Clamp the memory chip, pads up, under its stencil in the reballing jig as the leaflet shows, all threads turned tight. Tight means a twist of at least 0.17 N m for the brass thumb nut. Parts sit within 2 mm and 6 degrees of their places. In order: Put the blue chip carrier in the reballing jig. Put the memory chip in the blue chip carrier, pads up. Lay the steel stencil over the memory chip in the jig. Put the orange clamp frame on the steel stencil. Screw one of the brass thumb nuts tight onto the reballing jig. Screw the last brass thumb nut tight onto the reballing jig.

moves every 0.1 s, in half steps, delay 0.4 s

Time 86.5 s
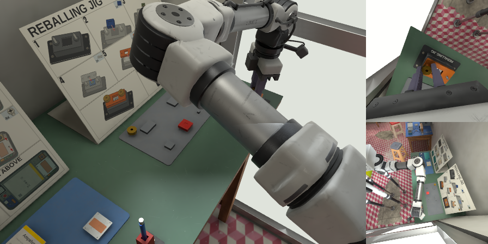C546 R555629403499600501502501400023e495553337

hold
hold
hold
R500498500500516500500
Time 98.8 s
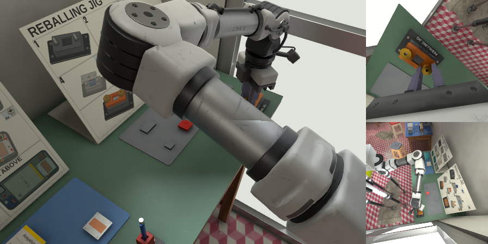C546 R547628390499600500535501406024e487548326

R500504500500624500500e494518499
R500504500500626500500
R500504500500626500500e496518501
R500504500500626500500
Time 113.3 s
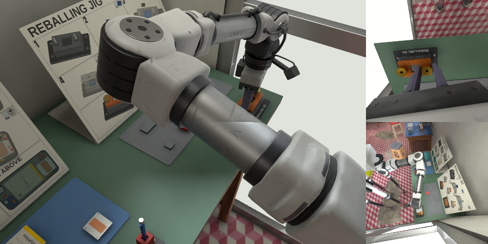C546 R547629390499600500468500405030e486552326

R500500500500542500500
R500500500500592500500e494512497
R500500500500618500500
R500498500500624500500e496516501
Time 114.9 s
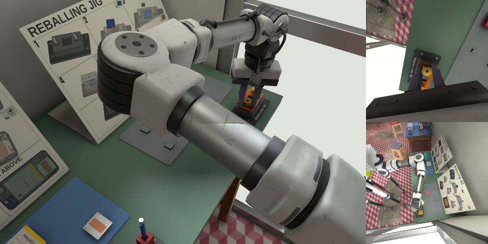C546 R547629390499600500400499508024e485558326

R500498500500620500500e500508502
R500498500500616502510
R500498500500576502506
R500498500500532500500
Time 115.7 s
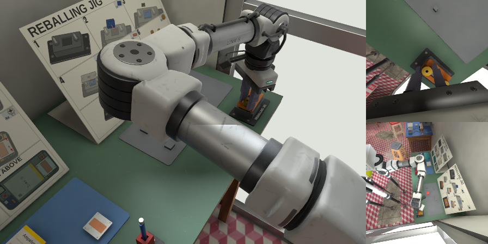C546 R547629390499600501463499593033e484561326

hold
R500500500500450500500e502488500
R500500500500400500500
R500500500500378500500e502486500
R500500500502376500500
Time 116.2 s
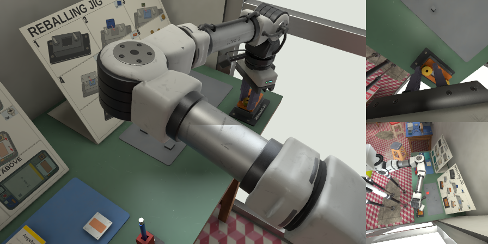C546 R547629390499600500465499594030e484561326

R500500500502376500500e502486500
R500500500500376498500e502482498
R500500500500376498500
R500500500500376500500
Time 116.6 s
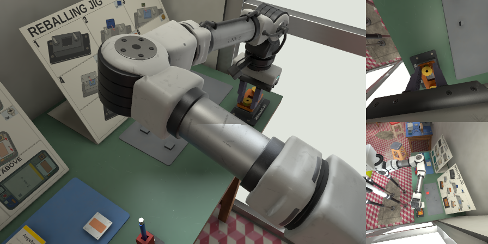C546 R546629390499600500414499552030e485559326

R502500500500376500500e504486501
R500500500500376500500
R500500500500376498500e504482499
R500500500500376498500
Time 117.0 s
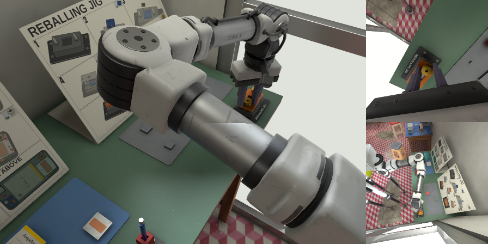C546 R546629390499600501406499466030e485556326

R500500500500374500500e506476499
R500500500500382500488
R500498500500424500500
R500500500502476500500
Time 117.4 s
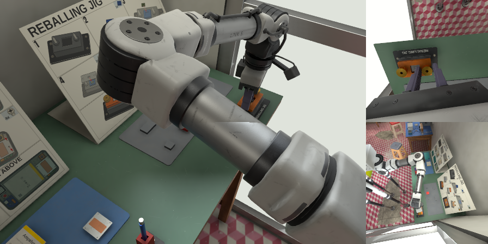C546 R547629390499600500468500405030e486553326

R500500500502542500500e498504498
R500500500500594500500
R500500500500618502500e496520503
R500500500500624502500e496516501
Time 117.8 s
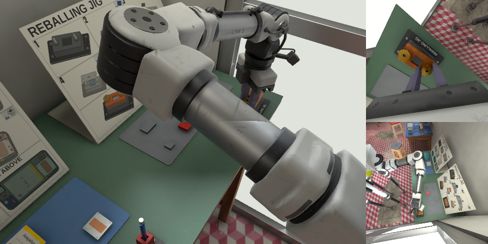C546 R547629390499600500533500406030e487549326

R500500500500624500500
R500500500498624500490e496516501
R500500500498624500500
R500500500500624502500e498510500
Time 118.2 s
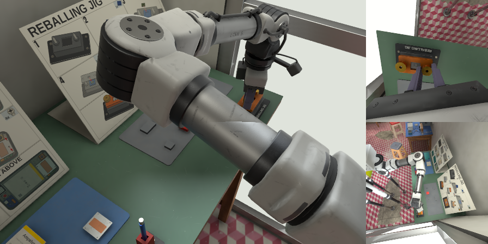C546 R547629390499600501470501405024e486552326

R500500500500624500500
R500500500500626500500e498510500
R500500500500626500500
R500500500500624500500e500508502
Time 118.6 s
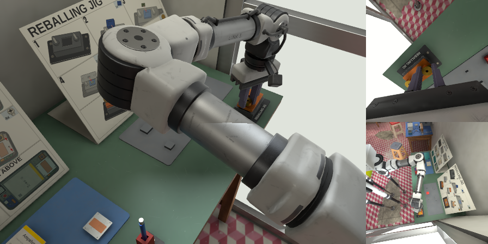C546 R547629390499600500407500464024e485556326

R500500500500624502500
R500500500500616502510e500508502
R500500500500576500506
R500500500500526500500
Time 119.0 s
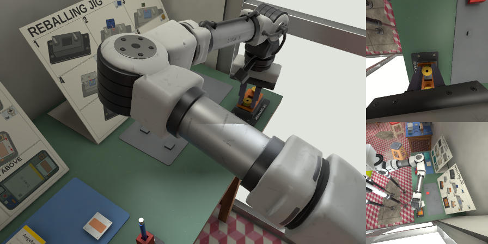C546 R547629390500600500413499550024e485558326

R500500500500460500500e500492498
R500500500500406500500
R500500500500380500500e502488500
R500498500500376500500
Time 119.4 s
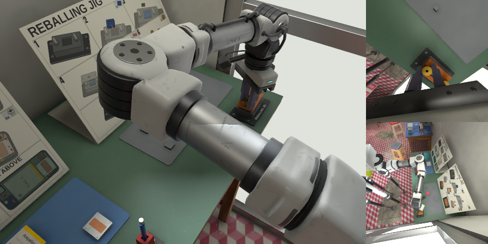C546 R547629390499600500463499593024e484560326

R500498500500376500500e502486500
R500500500500376500500
R500500500500376500500e504484501
R500500500500376500500
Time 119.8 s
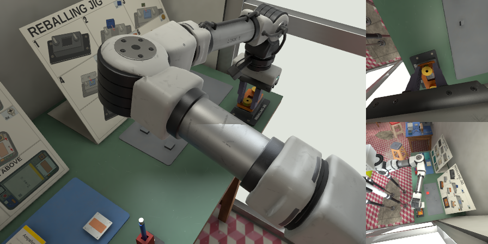C546 R546629390499600500414499552030e485559326

R500500500502376500500e504482499
R500500500502376500500
R500500500500374498500e504482499
R500500500500374498500
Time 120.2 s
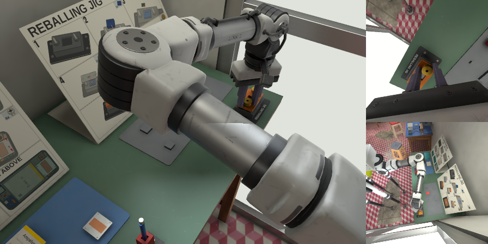C546 R547629390499600500406499466030e485556326

R500500500500376500500e506482501
R500500500500384500488
R500500500500424500500e504484499
R500500500500468500500
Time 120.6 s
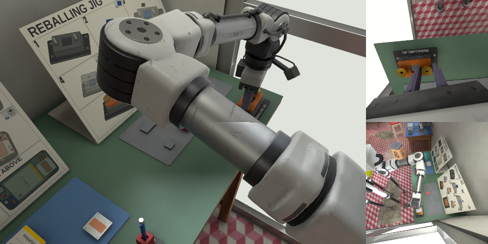C546 R546629390499600500468500405030e486553326

R500500500500492500500
hold
hold
hold
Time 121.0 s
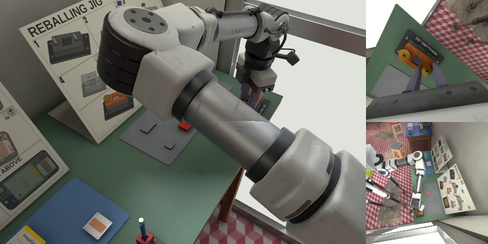C546 R547629390499600500534501406030e487550326

hold
R500500500500550500490
R500500500500600500500e494518499
R500500500500622500500e494514497
R500500500500624500500
R500500500500624500500e496518501
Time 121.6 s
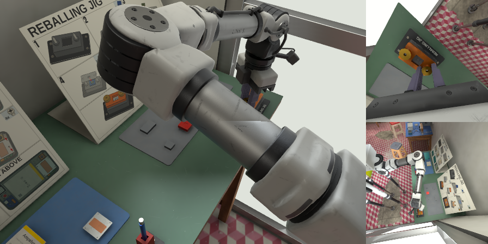C546 R547629390499600500535501406024e487549326

R500500500500624500500
R500500500500624500500e496514499
R500500500500624500500
R500500500500624500500e498510500
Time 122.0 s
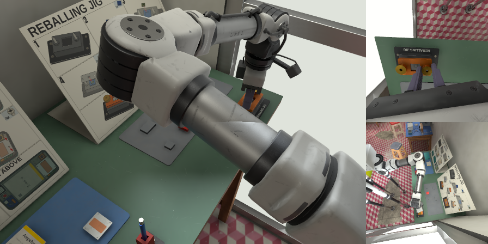C546 R547629390499600501459500409024e486553326

R500500500500626502500
R500500500500626502500e498510500
R500500500500624500500
R500500500500624500500e498506498
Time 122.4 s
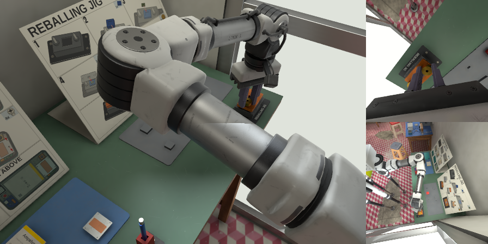C546 R547629390500600501403500474024e485556326

R500500500500616500510
R500500500500576500507
R500500500500526500500
R500500500500460500500e502492502
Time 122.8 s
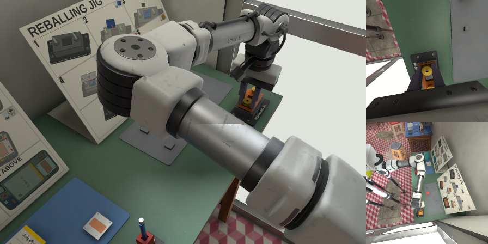C546 R547629390499600501420499559024e484559326

R500500500500406500500
R500500500500380500500e502486500
R500500500500376500500
R500498500500376500500e504486501
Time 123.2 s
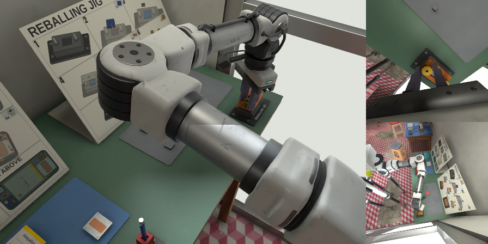C546 R547629390500600501463499593031e484561326

R500500500500376500500
R500500500500376500500e504484501
R500500500500376498500
R500500500500376500500e502482498
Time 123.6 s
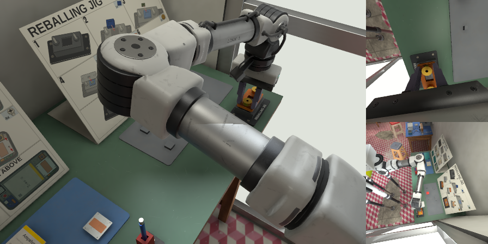C546 R546629390499600501409499542031e485558326

R500500500500374500500
R502500500502374500500e504480499
R500500500502376500500
R500500500500376500500e506480501
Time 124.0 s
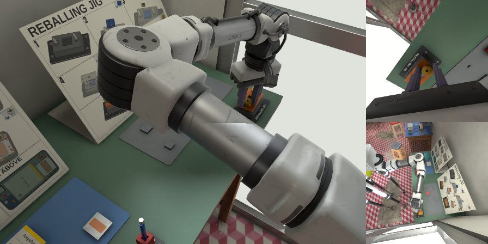C546 R547629390499600501410499456031e485556326

R500500500500384498487
R500498500500424498500
R500500500500468500500
R500500500500492500500
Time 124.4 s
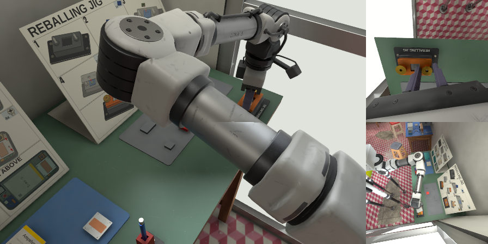C546 R547629390499600501479501402031e486552326

hold
R500500500500500500492
hold
hold
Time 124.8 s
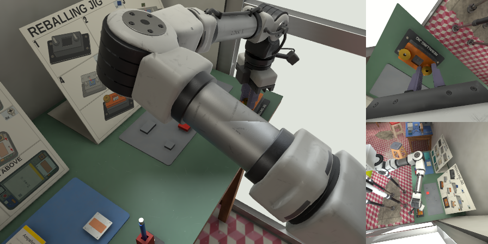C546 R547629390499600500535501406024e487550326

hold
R500500500500550500500e498502498
R500500500500600500500
R500500500500622500500e496516501
R500500500500622500504
R500500500500624500500e496514499
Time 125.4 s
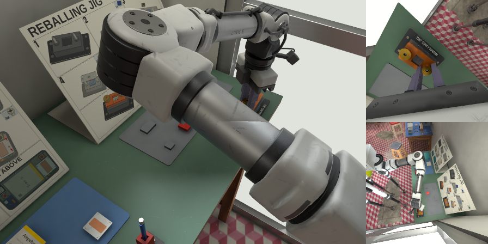C546 R547629390499600500533501405023e487550326

R500500500500624500500
R500500500500624500500e498512500
R500500500500624500500
R500500500500626502500e498508500
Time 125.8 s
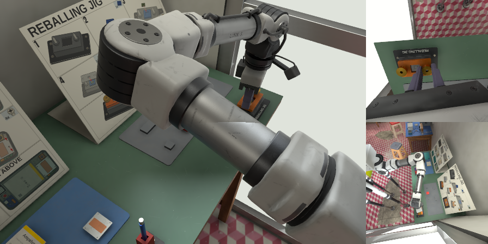C546 R547629390499600501449500414023e486553326

R500500500500626502500
R500500500500624502500e498510500
R500500500500624500500
R500500500500624500500e500508502
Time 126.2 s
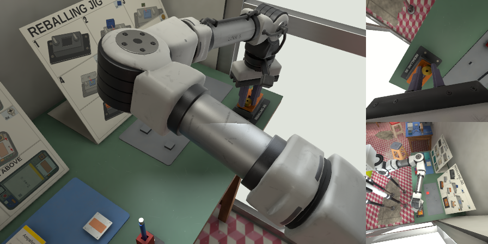C546 R547629390500600500401500485023e485557326

R500500500500616502510
R500500500500578502508
hold
R500500500500492500500
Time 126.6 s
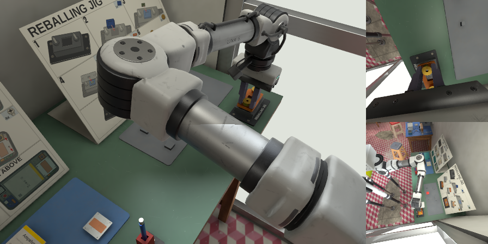C546 R547629390500600501427499568023e484559326

R500500500500468500500e500490498
R500500500500460500500
R500500500500458500500
R500500500500458500500
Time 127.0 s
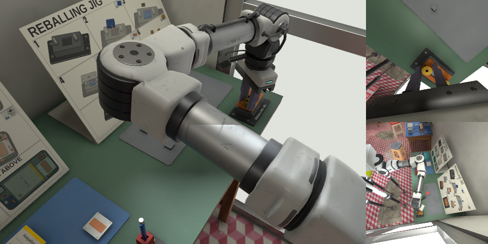C546 R547629390499600501463499593031e484561326

R500500500500454500500
R500500500500426500500e500490498
R500500500500396500500
R500498500500380500500e504484501
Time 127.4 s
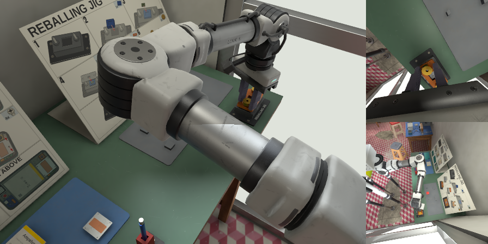C546 R547629390499600500439499579031e484560326

R500500500500376498500
R500500500502376500500e502484498
R500500500500376500500
R500500500500376500500e506482503
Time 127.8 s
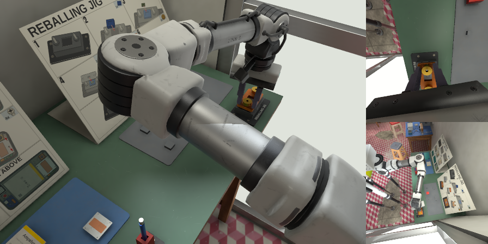C546 R547629390499600500405499531031e485558326

R500500500500376498500
R500500500502376500500e504482499
R500500500500374500500
R500500500500376500500e506480501
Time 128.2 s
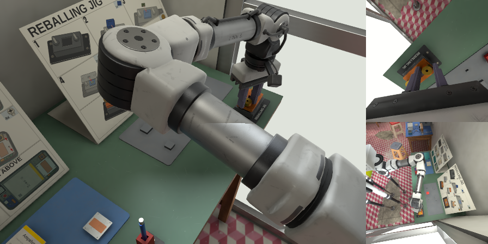C546 R547629390499600500416499446031e485556326

R500500500500384498487
R500500500502424500500
R500500500500474500500
R500500500500542500500e500500500
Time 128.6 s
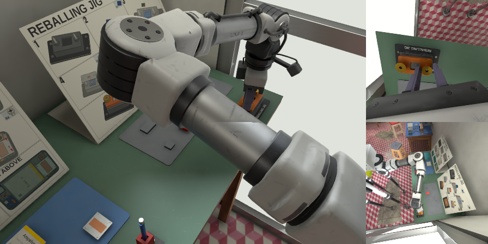C546 R547629390499600500490500401031e486552326

R500500500500594500500
R500500500500620500500e496516501
R500500500500624500493
R500500500500624500504e496512499
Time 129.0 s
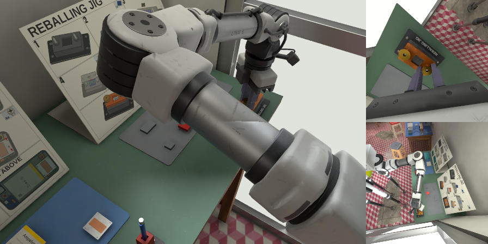C546 R547629390499600501530501405023e487550326

R500500500500476500500
R500500500500426500500
hold
hold
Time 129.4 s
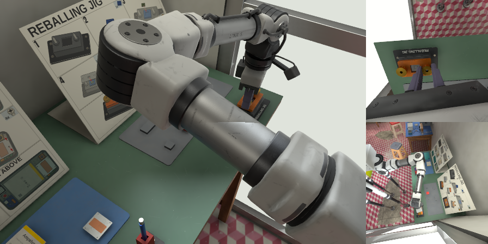C546 R547629390499600501450500414023e486553326

hold
R500498500500516500500
R500498500500532500500
R500498500500542500500
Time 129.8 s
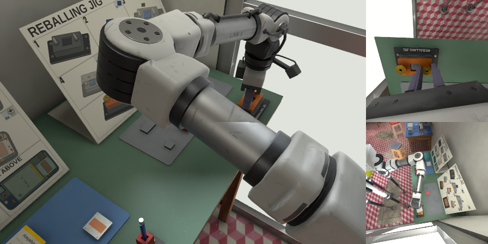C546 R546629390499600501469501405023e486553326

R500498500500540500500e500500500
R500498500500528500500
hold
hold
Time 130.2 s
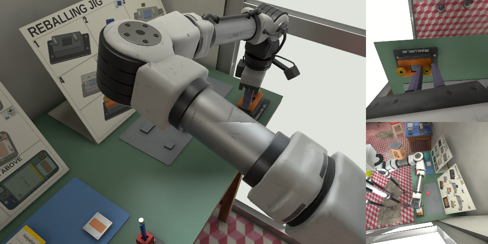C546 R546629390499600501457500410023e486554326

hold
hold
hold
R502496500
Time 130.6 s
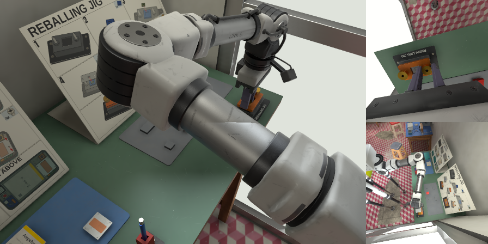C546 R546629390499600501443500418023e485554326

hold
hold
R500496498500518500500
R500496498500534500500
R500496500500542500500
R500496500500540500490e500500500
R500498500500526500500
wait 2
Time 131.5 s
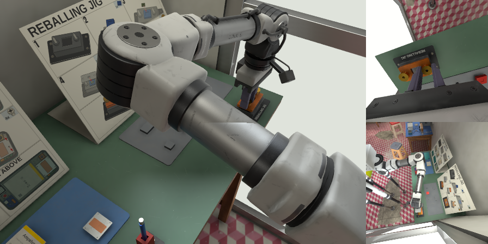C546 R547629390500600501435500424024e485555326

hold
hold
R500498498500518500500
R500498498500534500500
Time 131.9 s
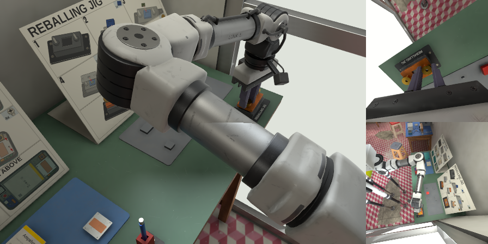C546 R547629390500600501422500438024e485555326

R500498500500542500500
R500498500500540502500
R500498500500526502500e502496502
hold
hold
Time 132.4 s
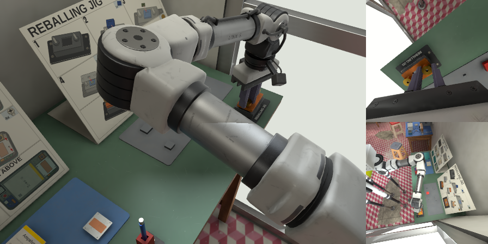C546 R547629390500600501415500447024e485556326

R500500500500516500500
R500500500500532500500
R500500500500540500500
R500500500500540500500e500500500
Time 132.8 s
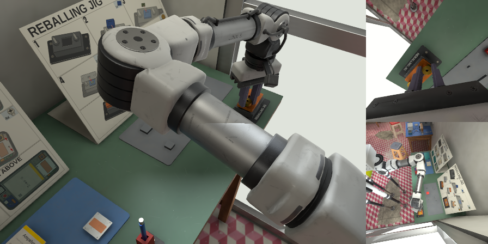C546 R547629390499600501407499464023e485556326

R500500500500528500500
hold
hold
hold
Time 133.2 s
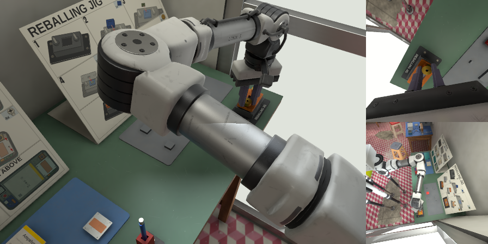C546 R547629390499600501402499481023e485557326

hold
hold
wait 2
R500500500500502500513
hold
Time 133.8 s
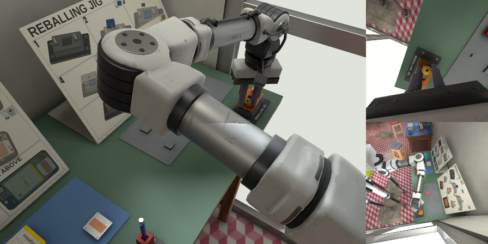C546 R547629390499600501400499492023e485557326

hold
hold
hold
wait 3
R500480500
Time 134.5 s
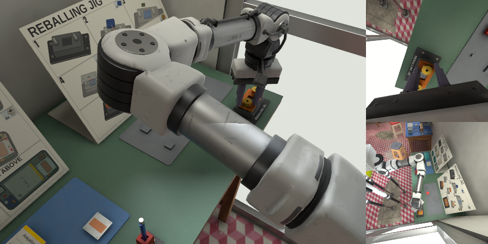C546 R547629390499600501400499493036e485557326

R500456498500500500540
R504432497500500500540
R507420495498500500540e507458495
R515422490498500500540e509454495
R522432485500500500531
R522450485
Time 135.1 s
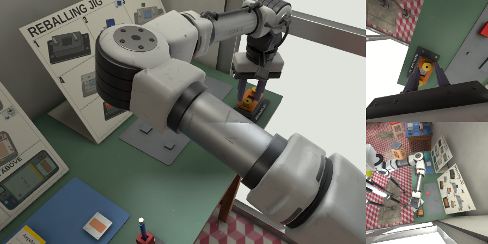C546 R547623390499600501400499493037e485555325

R517464490
R511482494
hold
hold
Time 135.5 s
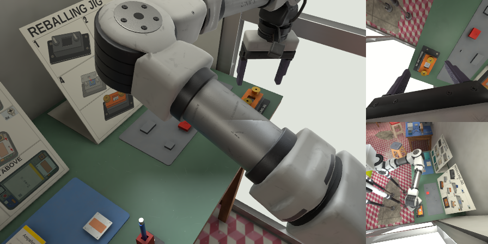C546 R550608388499600501400499493090e486547324

hold
hold
hold
hold
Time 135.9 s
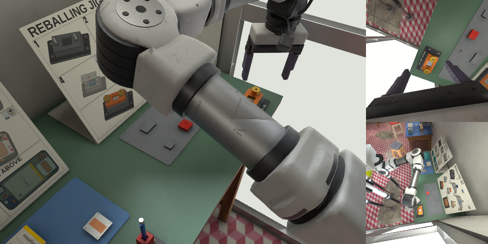C546 R552604387499600501400499493090e487545324

hold
hold
hold
hold
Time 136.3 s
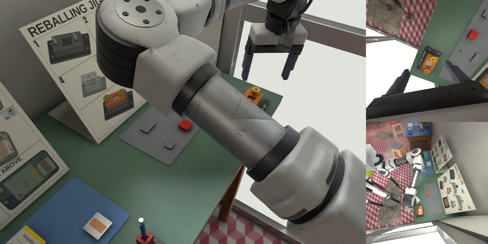C546 R552604387499600501400499493090e487545324

hold
hold
hold
hold
